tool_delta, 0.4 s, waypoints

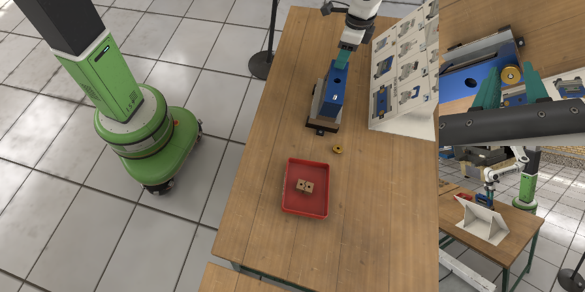R 320 581 602, 0 100 0, 45 0 89, 36. Base. Camera 1561, -7 87 48, 100 8 0

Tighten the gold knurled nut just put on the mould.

R500499500500500387500 B500500500
